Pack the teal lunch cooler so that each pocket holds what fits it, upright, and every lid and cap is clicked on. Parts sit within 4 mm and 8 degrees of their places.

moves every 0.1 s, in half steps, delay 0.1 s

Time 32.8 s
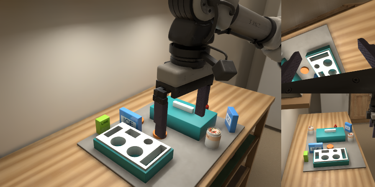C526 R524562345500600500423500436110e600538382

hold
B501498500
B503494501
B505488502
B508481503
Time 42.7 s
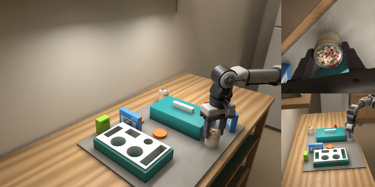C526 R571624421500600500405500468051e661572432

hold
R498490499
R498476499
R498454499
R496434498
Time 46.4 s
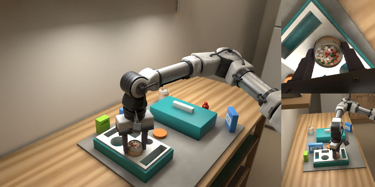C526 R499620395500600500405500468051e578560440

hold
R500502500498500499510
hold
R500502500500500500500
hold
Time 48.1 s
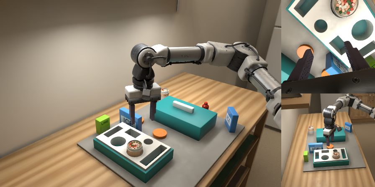C526 R506605418500600499405499468061e592556443

R533502601
R532502603
R534502604
R534502602
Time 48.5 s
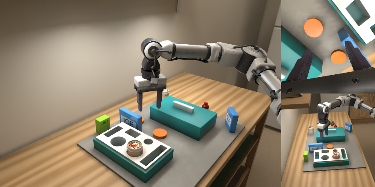C526 R513605441500600499405499468064e602559445

R533504601
R532504603
R532504603503502499503
R534504602
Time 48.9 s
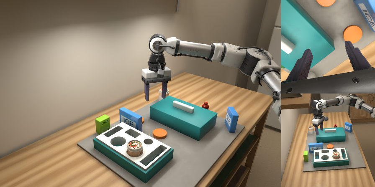C526 R520606464500600499405499468064e608561446

R533506601
R533508601
R533510601
R531512600
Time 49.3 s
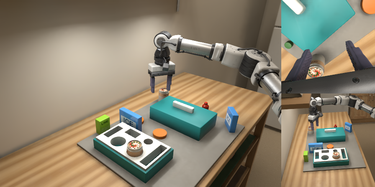C526 R527607486500600500405500469067e608563446

R529514595
R525518585501500498500
R518518564
R510518537
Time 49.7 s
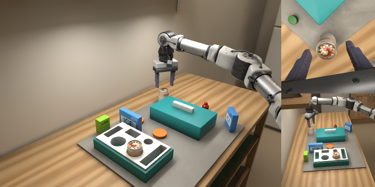C526 R533611506500600499405500469067e601566447

R505514518
hold
hold
R498500499
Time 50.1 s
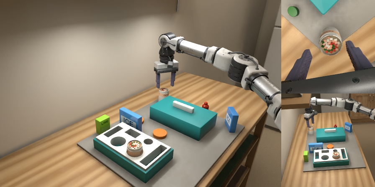C526 R534613509500600500405500468067e598568446

hold
R497506501
R494518499
R492532499
R496542500
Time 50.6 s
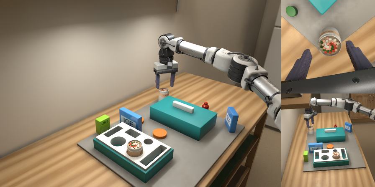C526 R534615509500600500405500469067e598568447

R498540499
R500530500
R500516500
R500506500
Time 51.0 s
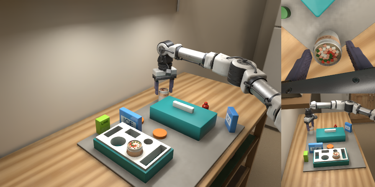C526 R533623509500600500405500469067e598572447

hold
R500500500500500500481
hold
hold
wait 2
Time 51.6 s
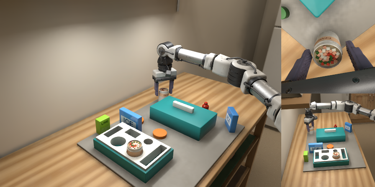C526 R533624509500600500405500469067e598573447

hold
hold
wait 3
R501488498
R498474495
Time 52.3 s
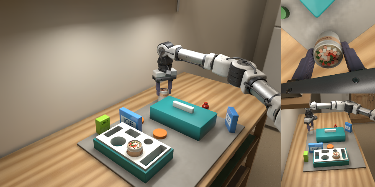C526 R533624509500600500405500469051e598573447

R492452483
R483438469
R474432450
R465436428
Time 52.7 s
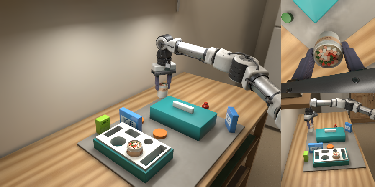C526 R530613504500600500405500469051e599568447

R458446416
R454456410
R452466405
R452472405
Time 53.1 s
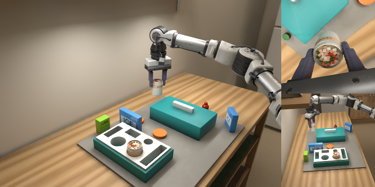C526 R521602486501600500405501469051e601561445

R452478403
R451484402
R451488402499500502500
R451490402
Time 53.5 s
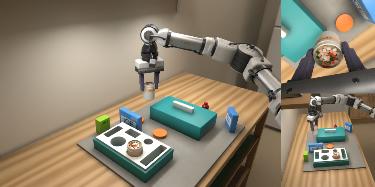C526 R511597464501600500405501469051e598558444

R451494402
R451498402
R451504402
R451506402
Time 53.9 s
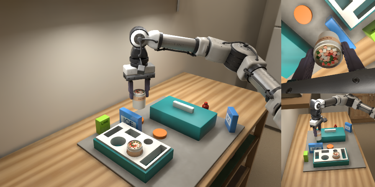C526 R500597443500600500405500469051e591556442

R451510402
R452516405
R456522411
R462528422
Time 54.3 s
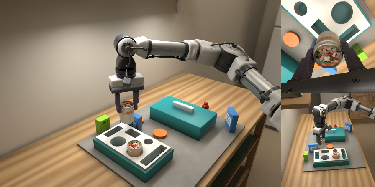C526 R490600421500600500405500469051e580555439

R470532439
R478532456
R489528476
R496520489
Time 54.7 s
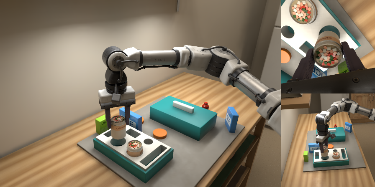C526 R484607409500600500405500469051e571558436

hold
hold
hold
R500504500
R500512500
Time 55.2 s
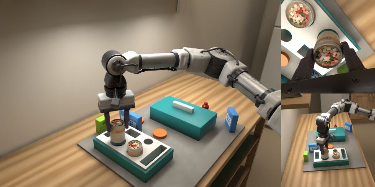C526 R484609409500600500405500469051e570559436

R500522500
R500528500
R500536500498500499500
R500542500
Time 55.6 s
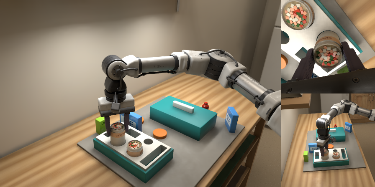C526 R484613409500600500405500469051e570561436

R502536501
R502522501
R501508498
hold
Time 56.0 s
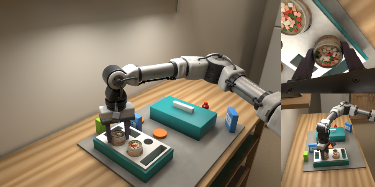C526 R484621409501600499405500469051e570565437

R500500500
hold
R500500500500500500510
hold
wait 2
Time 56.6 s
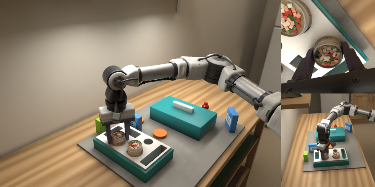C526 R484621409500600499405500469057e570565437

R500498500
R500484500
R499468502
R503448512500494500500
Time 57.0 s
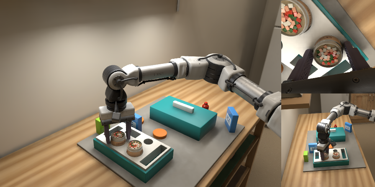C526 R484620409500600499405500469061e570564437

R510436528500488500486
R517448555500478500500
R527470579500468500477
R531488594500462500500
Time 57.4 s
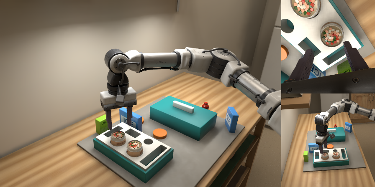C526 R486608415500600499409500460051e573559438

R533498595500460500500
R530504587502464501500
R525508574502470501500
R516512548500480500500
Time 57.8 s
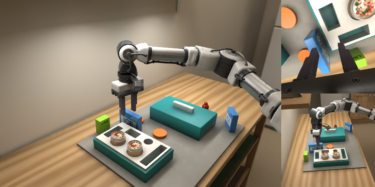C526 R493607435500600500423500436038e582561442

R508512527501488498500
R503508512
hold
hold
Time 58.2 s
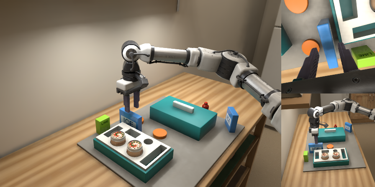C526 R495609443500600500431500428038e585563443

hold
R498512499
R498526499
R500538500
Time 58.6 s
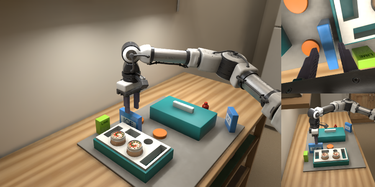C526 R495611442500600500431500428038e585564443

R500542500
R500534500
R500522500
hold
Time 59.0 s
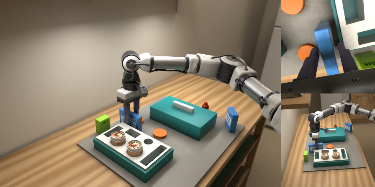C526 R495618443501600500431500428038e585568444

R500502500
R500500500499500502480
hold
hold
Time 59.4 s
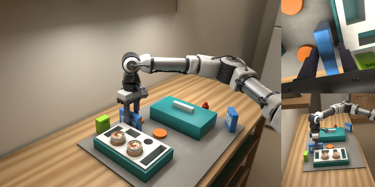C526 R495619443500600500431500428038e585568444

hold
hold
hold
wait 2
R500482500
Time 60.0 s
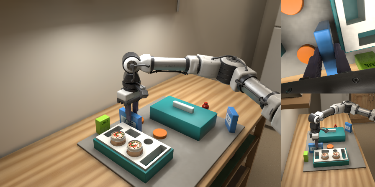C526 R495619443500600500431500428024e586568444

R501462498500502500500
R503432488500510500500
R508410477500520500500
R515410456500536500500
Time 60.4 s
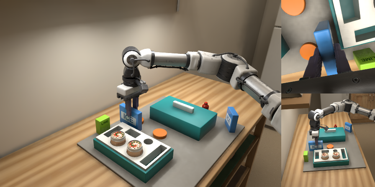C526 R495611442500600500428500430024e585564443

R521426437500552500500
R524452425500562500500
R526474420500568500500e520456489
R527490416500570500500
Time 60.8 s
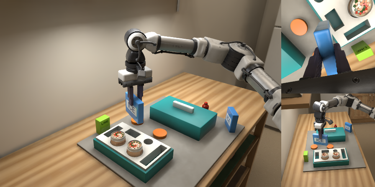C526 R499596429500600500408500460024e588554441

R529496417500570500500
R527498416500570500500e505492498
R527500416498570499500e497502501
R527504416498570499500e492510503
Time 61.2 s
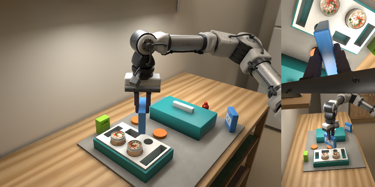C526 R506594411500600501401500512024e591548439

R526508420500568500500e492502499
R523526432500558500500e486516503
R517540446500546500500e484524506
R509540469500526500500
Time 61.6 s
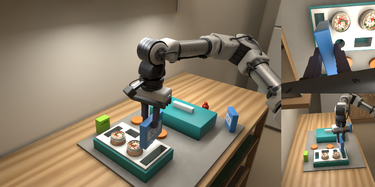C526 R511597394500600500418500557024e589549440

R505530489500510500500
R501514498
R500504500
hold
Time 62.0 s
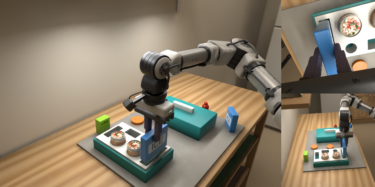C526 R513604390500600500426500567024e588552441

hold
R502504501
R501510503
R501518503
R500526500
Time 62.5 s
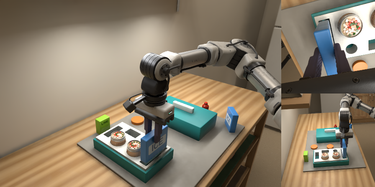C526 R513606390500600500425500567024e588553441

R500536500
R500542500
R500534500
R501522498
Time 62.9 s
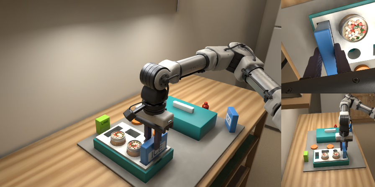C526 R513613390500600500426500567024e588556442

hold
R500502500
hold
hold
R500500500500500500510
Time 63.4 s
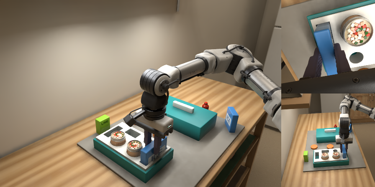C526 R513616390500600500425500567024e588558442

hold
hold
hold
R500492500
R500478500
